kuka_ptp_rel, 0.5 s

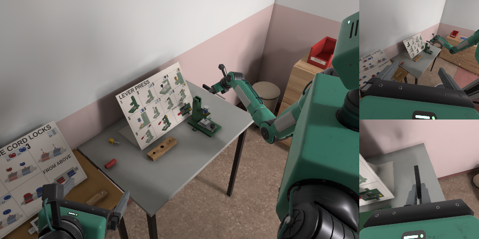R joints 17 20 42 71 20 -57 154, 590 -716 98, 63 -27 -73, -40 -92 0, 11. L joints 27 62 6 113 122 -79 137, 500 328 571, 26 -88 -40, -97 -24 -10, 110. Torso joints 816. Base. Camera 207 560 1081, 31 -67 -68, -91 -42 1

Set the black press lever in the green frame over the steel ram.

R: PTP_REL {A1 -6.66, A2 -10.31, A3 4.81, A4 28.27, A5 -1.27, A6 -17.69, A7 -1.34}
R: GRIP(0.0)
